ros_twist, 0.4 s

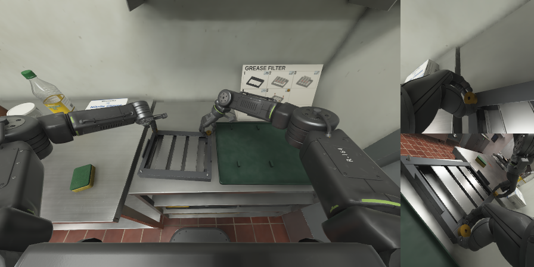R 567 -43 53, 2 -11 -99, -19 97 -11, 24, tips 13 22 104, 20 59 105, 5 58 105, -8 34 56, -18 33 50. L 584 236 54, -10 -5 -99, -92 -38 11, 23, tips 11 -21 105, 20 -57 105, 5 -57 105, -8 -34 56, -18 -33 50. Base. Head 0 50. Camera 133 2 574, 63 0 -77, 0 -100 0

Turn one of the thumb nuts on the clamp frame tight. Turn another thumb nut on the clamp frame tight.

right_twist: {linear: {x: 0.003, y: -0.002, z: 0.000}, angular: {x: -0.02, y: -0.02, z: -0.98}}
right_gripper: {position: 0.007}
right_thumb: {thumb_x: 0.002, thumb_y: 0.010, thumb_z: -0.003}
right_index: {index_x: -0.002, index_y: -0.017, index_z: -0.002}
right_middle: {middle_x: 0.000, middle_y: -0.013, middle_z: -0.002}
right_ring: {ring_x: 0.000, ring_y: 0.000, ring_z: -0.008}
right_little: {little_x: 0.002, little_y: 0.000, little_z: -0.005}
left_twist: {linear: {x: -0.002, y: -0.003, z: 0.000}, angular: {x: 0.00, y: 0.02, z: -0.97}}
left_gripper: {position: 0.006}
left_thumb: {thumb_x: 0.003, thumb_y: -0.036, thumb_z: -0.010}
left_index: {index_x: -0.002, index_y: 0.018, index_z: -0.002}
left_middle: {middle_x: 0.000, middle_y: 0.016, middle_z: -0.006}
left_ring: {ring_x: 0.000, ring_y: 0.000, ring_z: -0.008}
left_little: {little_x: 0.001, little_y: 0.000, little_z: -0.006}
cmd_vel: {linear: {x: 0.000, y: 0.000}, angular: {z: 0.000}}
head: {pan: 0.00, tilt: 0.00}
